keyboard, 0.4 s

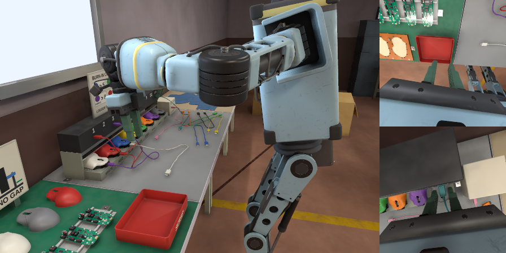R -186 377 1554, -40 91 10, 25 0 97, 26. L -156 279 695, 13 99 -6, 41 0 91, 28. Base. Camera 526, 0 35 94, 100 1 0

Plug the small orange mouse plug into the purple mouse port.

R> d14 r20 w2 e3
